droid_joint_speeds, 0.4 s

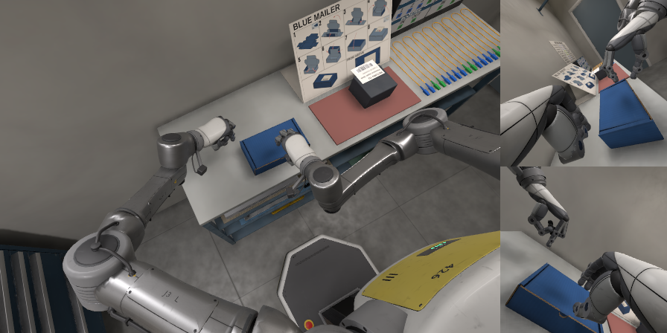R joints 42 22 -85 112 -19 -100 97, 539 19 1004, 42 -3 -91, 90 -7 42, 32, tips 15 27 134, 25 75 135, 7 75 135, -11 75 131. L joints 64 57 -98 82 -2 28 69, 658 153 1011, 10 -33 -94, -26 90 -34, 0, tips 22 -48 87, 19 -51 134, 7 -47 81, -11 -43 71. Torso joints 893. Base. Camera 245 238 1786, 35 -11 -93, -47 -88 -7

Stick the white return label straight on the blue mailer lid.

[0.01, 0.16, 0.13, 0.17, 0.15, 0.00, -0.08, 0.62, -0.002, -0.012, 0.000, 0.000, 0.013, 0.000, 0.000, 0.012, 0.000, 0.000, 0.015, 0.000, 0.01, 0.00, 0.00, 0.00, 0.00, 0.00, 0.01, 1.00, 0.000, 0.000, 0.000, 0.000, 0.000, 0.000, 0.000, 0.000, 0.000, 0.000, 0.000, 0.000, -0.002, 0.000, 0.000, 0.000]
